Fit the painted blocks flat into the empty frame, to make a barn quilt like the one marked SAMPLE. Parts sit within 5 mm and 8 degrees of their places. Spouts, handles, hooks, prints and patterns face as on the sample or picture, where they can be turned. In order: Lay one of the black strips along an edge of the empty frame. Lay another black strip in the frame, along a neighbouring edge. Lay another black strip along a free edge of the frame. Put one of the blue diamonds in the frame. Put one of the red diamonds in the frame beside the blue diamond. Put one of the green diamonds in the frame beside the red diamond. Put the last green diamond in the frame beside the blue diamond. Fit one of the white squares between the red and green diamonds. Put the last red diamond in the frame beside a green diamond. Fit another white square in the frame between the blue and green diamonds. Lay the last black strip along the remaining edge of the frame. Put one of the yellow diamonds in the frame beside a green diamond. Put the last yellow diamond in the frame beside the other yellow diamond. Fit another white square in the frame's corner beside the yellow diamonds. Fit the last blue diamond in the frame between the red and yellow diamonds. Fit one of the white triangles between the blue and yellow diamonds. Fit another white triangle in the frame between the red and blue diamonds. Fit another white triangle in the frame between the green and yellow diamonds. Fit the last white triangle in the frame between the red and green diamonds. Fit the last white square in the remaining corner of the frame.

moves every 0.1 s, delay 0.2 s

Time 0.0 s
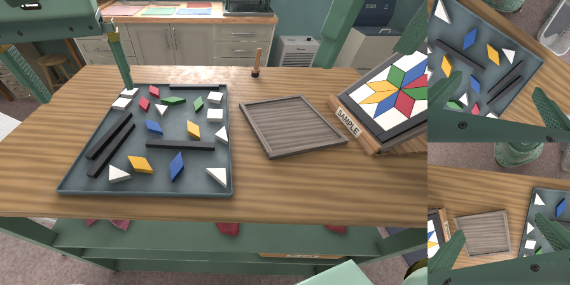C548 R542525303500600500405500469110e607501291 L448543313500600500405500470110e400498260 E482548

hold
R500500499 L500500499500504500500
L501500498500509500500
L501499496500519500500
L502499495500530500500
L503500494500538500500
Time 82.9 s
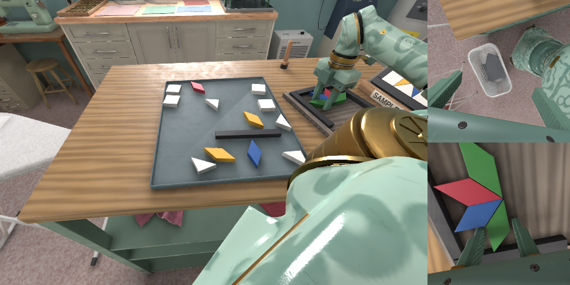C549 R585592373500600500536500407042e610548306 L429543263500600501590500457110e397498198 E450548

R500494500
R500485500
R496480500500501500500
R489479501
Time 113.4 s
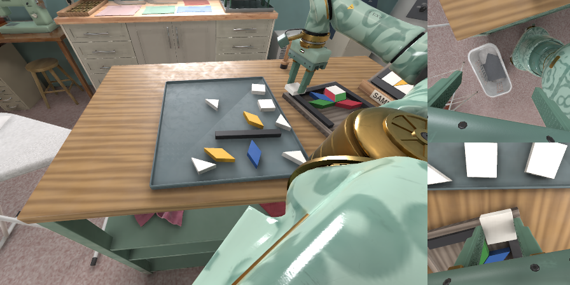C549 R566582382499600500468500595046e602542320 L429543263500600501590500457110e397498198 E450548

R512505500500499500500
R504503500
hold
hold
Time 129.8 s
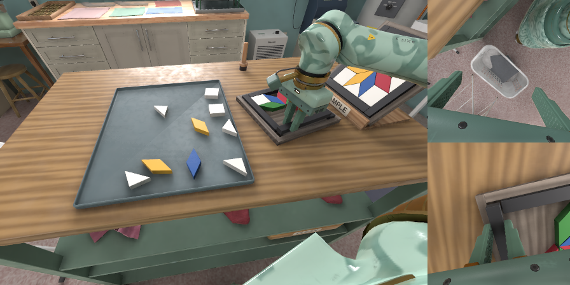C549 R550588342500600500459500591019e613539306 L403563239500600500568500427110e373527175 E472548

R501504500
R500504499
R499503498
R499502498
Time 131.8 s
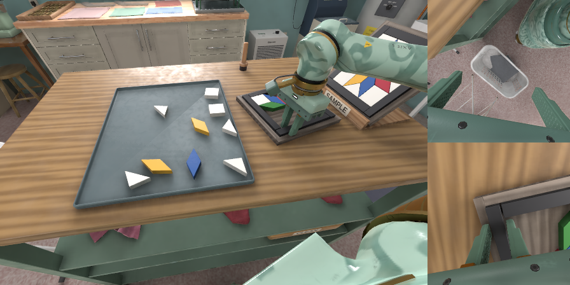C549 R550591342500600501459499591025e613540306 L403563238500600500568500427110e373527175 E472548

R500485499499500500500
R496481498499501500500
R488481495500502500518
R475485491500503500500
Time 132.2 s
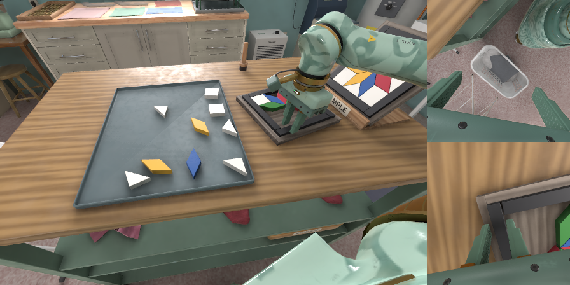C549 R550587341500600500459500591025e613540306 L403563239500600500568500427110e373527175 E472548

R462489487500505500500
R453494484500506500500
R449498482500506500500
R448500481500507500500
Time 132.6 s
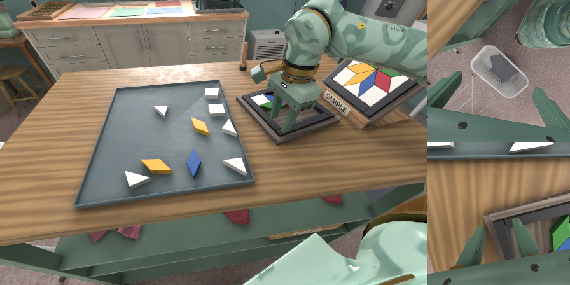C549 R538582337500600500464500593043e607538312 L403563239500600500568500427110e373527176 E472548

R448500481500507500500
R447500482500507501500
R447500482500507501500
R447500481500507501500
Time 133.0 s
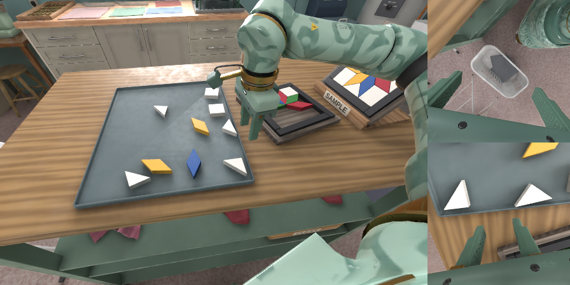C549 R517581329501600500473500596043e591537325 L403563239500600500568500427110e373527175 E472548

R448499481500506501500
R448500482501506501500
R447501482501507500500
R447502482500507500500
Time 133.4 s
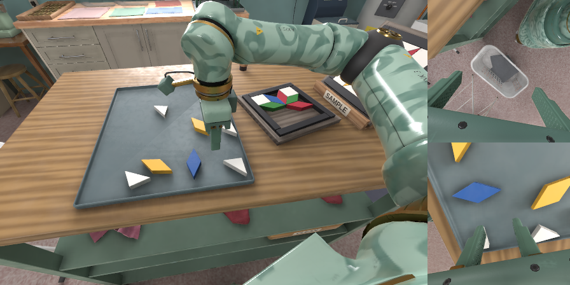C549 R495581321500600500482500598043e568538333 L403563239500600500568500427110e373527175 E472548

R448504482500507501500
R455506484500506501500
R463507487500505501500
R475506492
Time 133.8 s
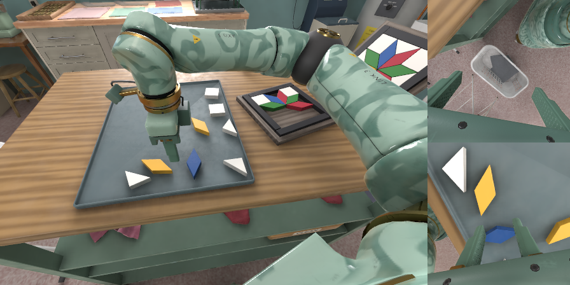C549 R474583314501600500493500600043e545538334 L403563239500600500568500427110e373527176 E472548

R487504496
R495502499501501501500
hold
R500500500
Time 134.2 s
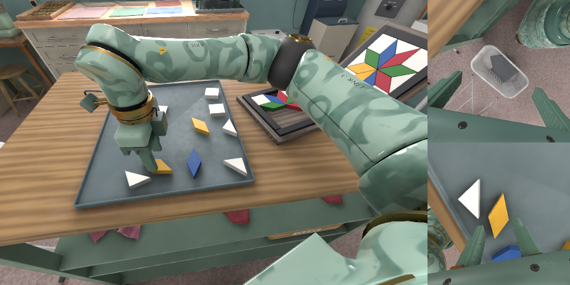C549 R464585311500600500496500600043e533540332 L403563238500600500568500427110e373527175 E472548

hold
hold
R501502500
R501505500
R500509500
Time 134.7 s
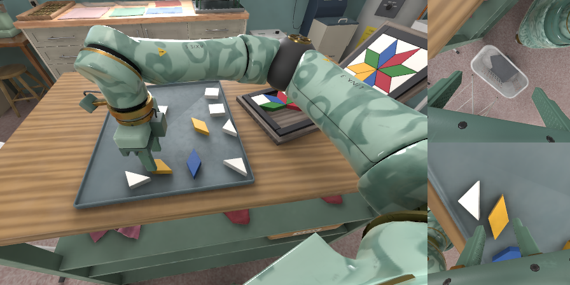C549 R464585311500600500497500600043e533540332 L403563238500600500568500427110e373527175 E472548

R500512499
R501512499
R501511500
R501509500
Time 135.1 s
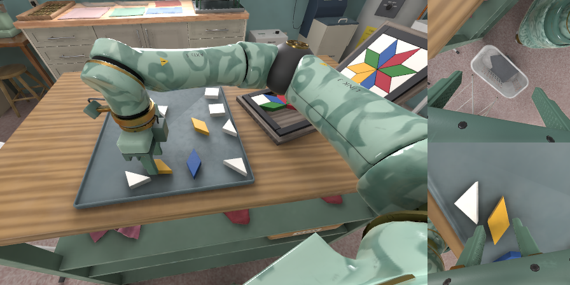C549 R464589311500600500497500600043e533542332 L403563238500600500568500427110e373527175 E472548

R500507500
hold
hold
R501499499500500500460
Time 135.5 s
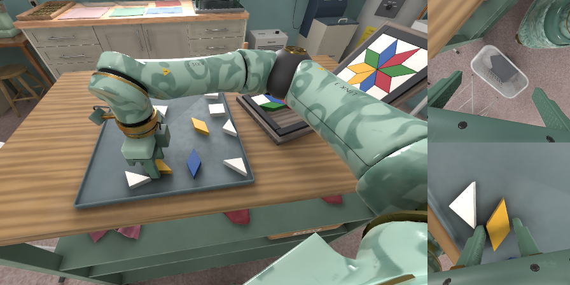C549 R464593311500600500497500600043e533545332 L403563238500600500568500427110e373527175 E472548

R501499499500500500460
R500500500500500500463
R500500500
hold
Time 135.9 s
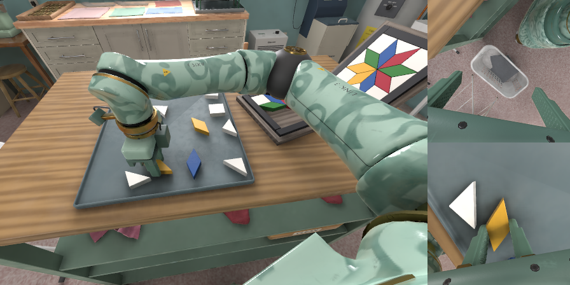C549 R464593311500600500497500600032e533545332 L403563239500600500568500427110e373527175 E472548

hold
R500489500
R501478500500501500500
R507474503500505500500
R516478508500510500500
R529484517500518500500
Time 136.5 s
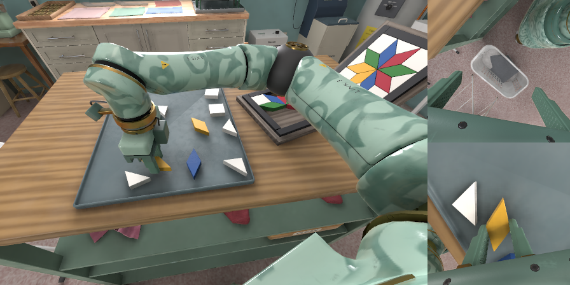C549 R464588311500600500497500600032e533542332 L403563238500600500568500427110e373527175 E472548

R540490524500526500500
R548495527499532500500e550507504
R551498528500534500500e552509501
R552500530500534499500
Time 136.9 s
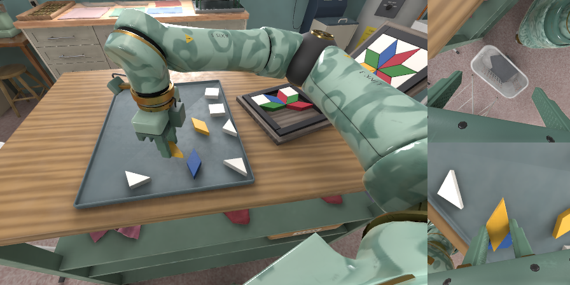C549 R475582317499600501522500598032e545539334 L403563238500600500568500427110e373527175 E472548

R552500530500534499500
R552500530500535499500 L500499500
R552500530500535499500
R552500530500534500500
